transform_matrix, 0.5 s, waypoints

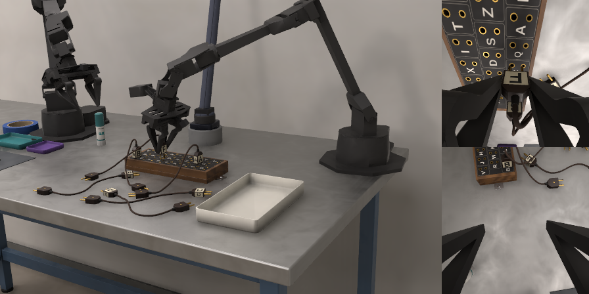R 254 -226 1003, 14 46 -88, 97 -23 4, 66. L 291 14 915, -3 -28 -96, 99 -14 1, 24. Camera 1494 711 1316, -88 -39 -28, -40 92 -3
right matrix: 0.186 0.972 0.144 0.254 0.859 -0.232 0.456 -0.226 0.477 0.038 -0.878 1.003; gripper: 0.066
left matrix: 0.137 0.990 -0.030 0.291 0.950 -0.140 -0.280 0.014 -0.282 0.010 -0.959 0.915; gripper: 0.024

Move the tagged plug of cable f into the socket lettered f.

right matrix: 0.185 0.972 0.145 0.254 0.859 -0.231 0.457 -0.226 0.478 0.040 -0.877 1.003
left matrix: 0.136 0.990 -0.030 0.291 0.949 -0.139 -0.282 0.013 -0.283 0.010 -0.959 0.912; gripper: 0.019
